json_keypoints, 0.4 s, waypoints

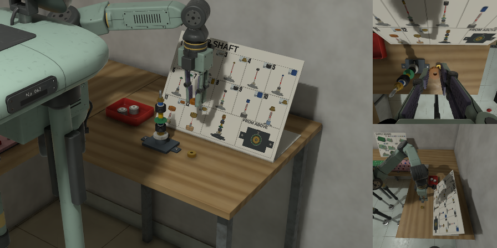R 642 -110 170, 1 -1 -100, 1 -100 1, 25. Base. Camera -683 -969 953, 73 49 -48, 56 -83 1
{"arm": {"points": [641.7, -109.3, 290.4, 642.2, -87.7, 170.2, 642.7, -132.7, 170.6]}, "base": [0.0, 0.0, 0.000]}

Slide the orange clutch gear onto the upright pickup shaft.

{"arm": {"points": [612.7, -46.0, 343.5, 612.6, -36.4, 223.5, 612.9, -56.5, 223.5]}}
